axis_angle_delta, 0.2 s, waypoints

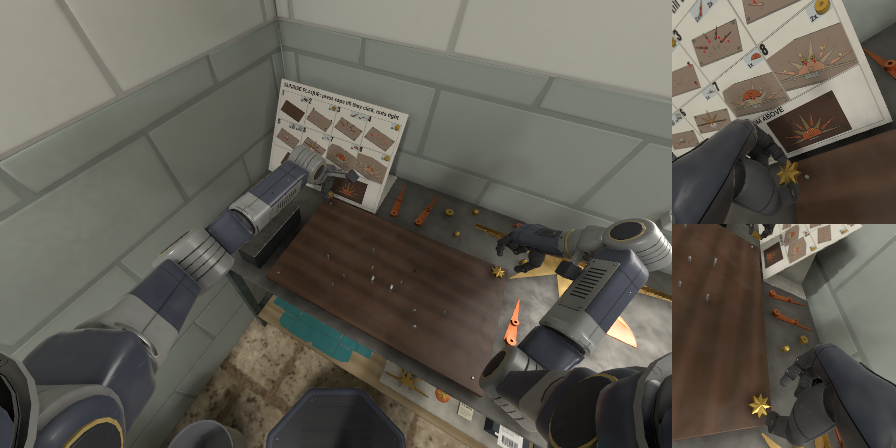R 444 -425 92, 0 0 -100, 86 51 0, 21, tips 16 22 124, 15 72 125, 6 43 74, -10 40 66, -21 39 60. L 691 24 65, 0 1 -100, -97 25 0, 11, tips 15 -29 124, 15 -65 125, 6 -45 63, -10 -42 57, -22 -42 51. Base. Head 0 53. Camera 109 -1 680, 60 0 -80, 0 -100 0

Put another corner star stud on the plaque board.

right position: 0.0 0.0 0.0; gripper: 2.1; thumb: 0.0 0.0 0.0; index: 0.0 0.0 0.0; middle: 0.0 0.0 0.0; ring: 0.0 0.0 0.0; little: 0.0 0.0 0.0
left position: 0.0 0.0 0.0; gripper: 0.0; thumb: 0.1 -0.8 -0.2; index: 0.1 0.8 -0.2; middle: 0.0 0.0 0.0; ring: 0.0 0.0 0.0; little: 0.0 0.0 0.0
base: 0.0 0.0 0.0
